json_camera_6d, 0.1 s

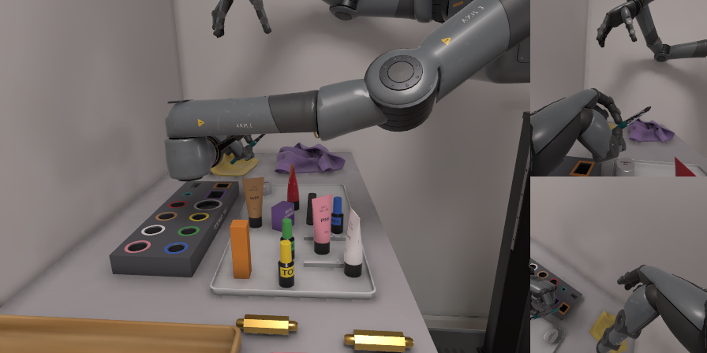R -54 -348 861, 4 95 31, -99 0 14, 96, tips 17 -13 122, 29 106 123, 6 107 125, -18 107 121. L -33 -66 819, 62 29 73, 31 77 -56, 0, tips 17 -37 107, 25 -58 110, 6 -44 67, -13 -42 59. Camera 1108, -4 -95 -31
{"right": {"position": [-0.054, -0.348, 0.861], "rotation": [-0.134, 0.311, -0.941, -0.990, -0.002, 0.140], "gripper": 0.096, "thumb": [0.017, -0.013, 0.122], "index": [0.029, 0.106, 0.123], "middle": [0.006, 0.107, 0.125], "ring": [-0.018, 0.107, 0.121]}, "left": {"position": [-0.033, -0.066, 0.819], "rotation": [0.726, -0.571, -0.385, 0.308, 0.769, -0.559], "gripper": 0.000, "thumb": [0.017, -0.037, 0.107], "index": [0.025, -0.058, 0.110], "middle": [0.006, -0.044, 0.067], "ring": [-0.013, -0.042, 0.059]}}

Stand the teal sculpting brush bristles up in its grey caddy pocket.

{"right": {"position": [-0.054, -0.349, 0.861], "rotation": [-0.134, 0.311, -0.941, -0.990, -0.002, 0.140], "gripper": 0.096, "thumb": [0.017, -0.013, 0.122], "index": [0.029, 0.106, 0.124], "middle": [0.006, 0.107, 0.125], "ring": [-0.018, 0.107, 0.121]}, "left": {"position": [-0.057, -0.066, 0.820], "rotation": [0.640, -0.705, -0.305, 0.503, 0.685, -0.527], "gripper": 0.000, "thumb": [0.018, -0.042, 0.105], "index": [0.025, -0.053, 0.107], "middle": [0.006, -0.045, 0.065], "ring": [-0.013, -0.042, 0.058]}}
